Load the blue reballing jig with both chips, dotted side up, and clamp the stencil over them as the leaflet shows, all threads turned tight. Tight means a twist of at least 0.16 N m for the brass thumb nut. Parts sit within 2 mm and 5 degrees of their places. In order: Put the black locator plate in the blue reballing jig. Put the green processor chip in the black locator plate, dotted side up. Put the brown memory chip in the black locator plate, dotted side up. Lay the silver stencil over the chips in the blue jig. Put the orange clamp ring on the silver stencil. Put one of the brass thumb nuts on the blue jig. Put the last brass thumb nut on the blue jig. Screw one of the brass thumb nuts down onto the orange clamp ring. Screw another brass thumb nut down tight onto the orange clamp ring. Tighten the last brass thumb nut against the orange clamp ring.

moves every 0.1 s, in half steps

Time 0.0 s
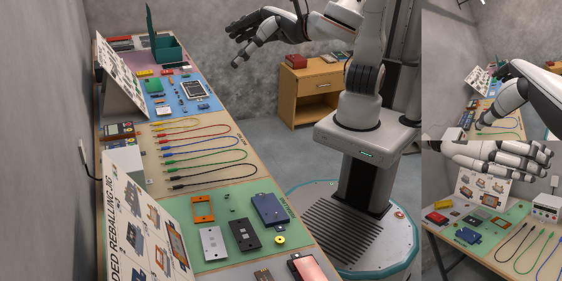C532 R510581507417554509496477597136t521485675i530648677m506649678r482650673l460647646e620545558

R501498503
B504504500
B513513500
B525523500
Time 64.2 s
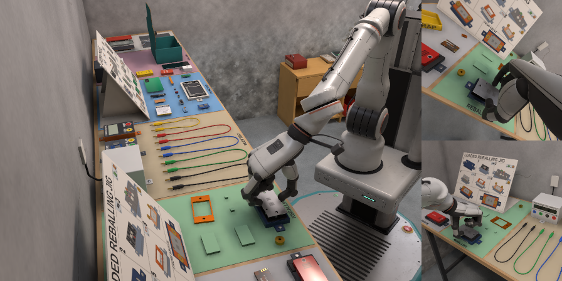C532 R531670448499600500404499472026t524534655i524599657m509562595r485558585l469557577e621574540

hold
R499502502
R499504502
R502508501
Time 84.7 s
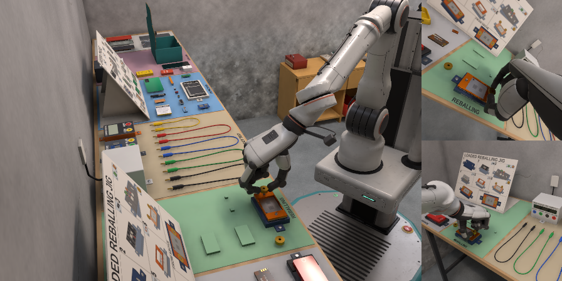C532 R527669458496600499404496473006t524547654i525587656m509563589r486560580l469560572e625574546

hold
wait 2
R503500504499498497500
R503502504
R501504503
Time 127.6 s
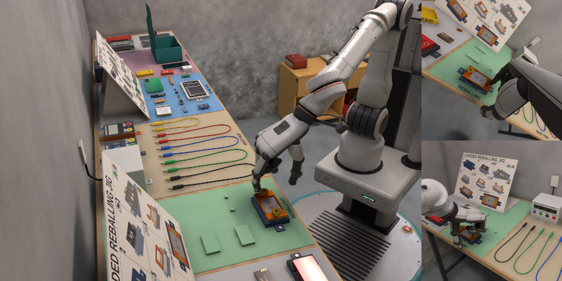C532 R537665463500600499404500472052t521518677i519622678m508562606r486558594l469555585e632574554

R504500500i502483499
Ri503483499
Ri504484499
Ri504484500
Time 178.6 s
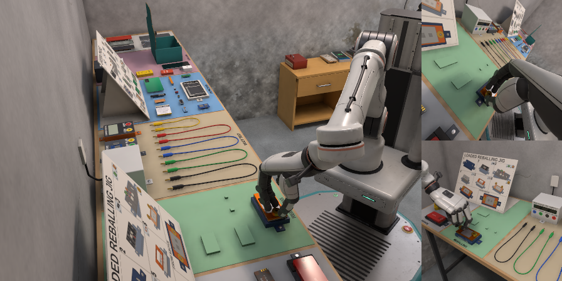C532 R534664436499600501441499581022t521546676i534589678m509589677r486557591l469556581e604587504

Rt500491502i500502500m500502501r500500503l500500502
Rt500499501r500500502
Rt500503500l501500502
Rm500499500l501500502
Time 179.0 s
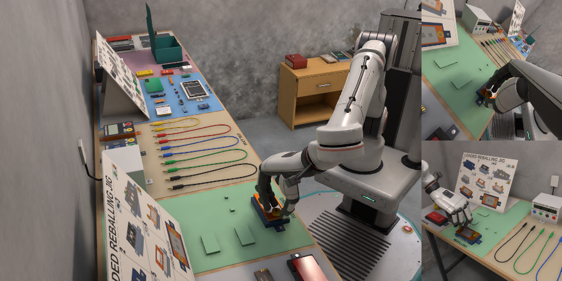C532 R534664436499600501441499581026t522543677i534590678m509590678r486557594l470556583e604587504

hold
hold
R500498504l500500501
hold
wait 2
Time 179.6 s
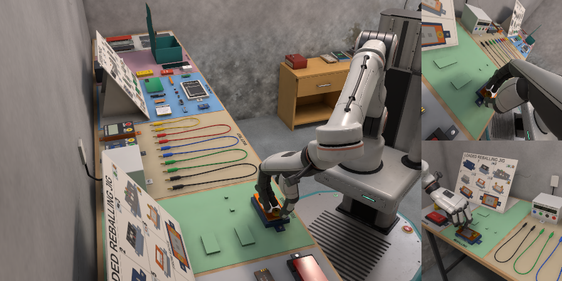C532 R534664437499600501441499581025t522543677i534590678m509589678r486557594l469556584e604587504

R502500501500486500500
R503500499500470500500
R502498501500464500500
R501498503499464502500
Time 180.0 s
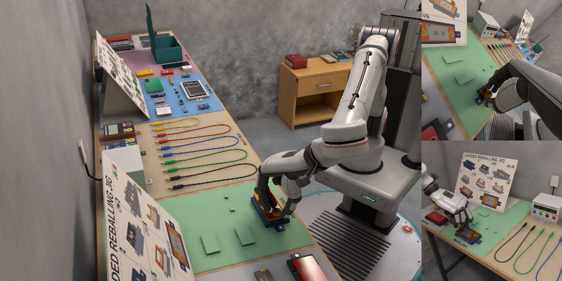C532 R534665437499600501428499569025t522543677i534590678m509589678r486557594l469556584e607584508

R503498504499464502500
R503498504500464500500
R502498501498466499500
R501498503497466501500
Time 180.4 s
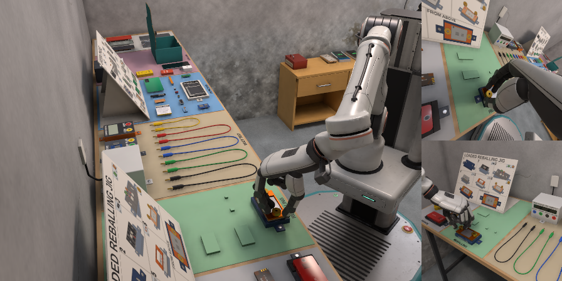C532 R534665436499600501412499547025t522543677i534590678m509589678r486557594l469556584e611580516

R501496503499464502500
R501496503499464502500
R501498503497464501500
R500498504497466501500
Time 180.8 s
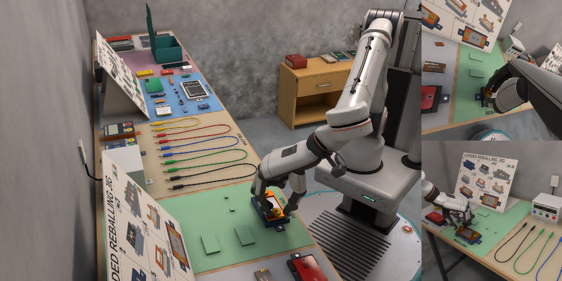C532 R534665436498600500402498521025t522543677i534590678m509589678r486557594l469556584e614577524

R502498505500466500500
R502498505500464500500
R500498504497464501500
R498498504497466501500
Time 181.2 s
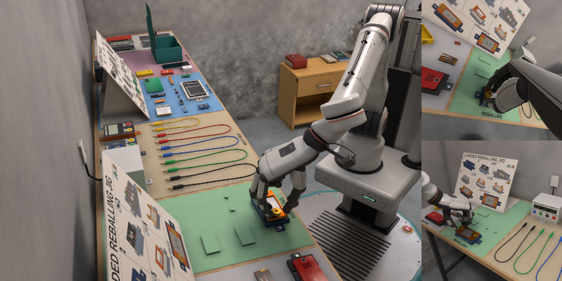C532 R534665437498600500400498493025t522543677i534590678m509589678r486557594l469556584e617575532

R501498503500466500500
R501498503500464500500
R501498503498464499500
R500498504498464499500
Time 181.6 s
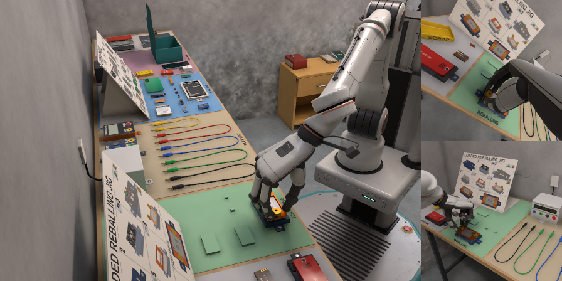C532 R534665437499600500406499466025t522543677i534590678m509589678r486557594l469556584e620574537

R501498503497466501500
R501498503497466501500
R501498503498466499500
R498500504498468499500
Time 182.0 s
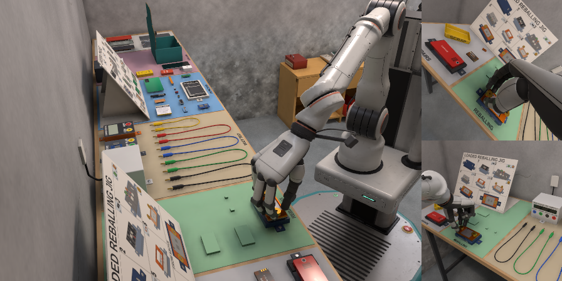C532 R535665437498600499418498443025t522543677i534590678m509589678r486557594l469556584e621574540

R498500504498480499500
R501502503
R502502501
hold
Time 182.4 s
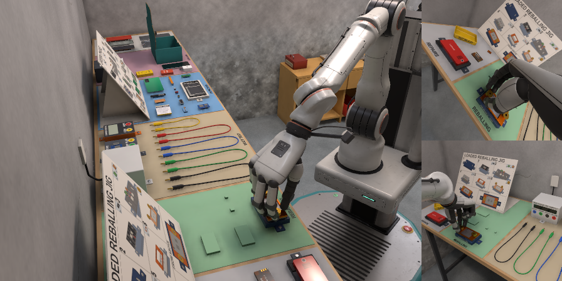C532 R535665437499600499424498435025t522543677i534590678m509589678r486557594l469556584e621574540

hold
Rt500504500i500497500m500497500
Rt500506500i500495500m500494500
Ri500495500
Rt500505500i500495500m500500499
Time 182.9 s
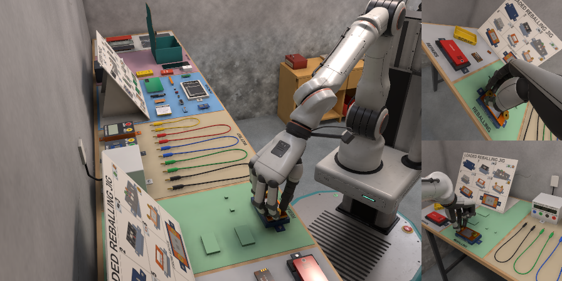C532 R534665437499600499424498436017t522548677i534585678m509587679r486557594l469556584e621574540

R501500503t500500499i500495500
Ri500495500
Rt500511497i499496498m500492498r500500498l501500499
Rt501519495i498493497m500489497r500500496l501501496
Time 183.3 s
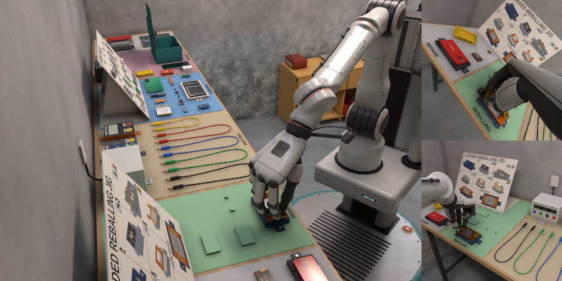C532 R534665437499600499423498436015t522548676i534582679m509587678r486557594l469556584e621574540

Rt502521494i498492497m500488496r500500496
Rt501521493i498491497m499488495r500500496l501501496
Rr500500496l501501497
Rr500500496l501501497
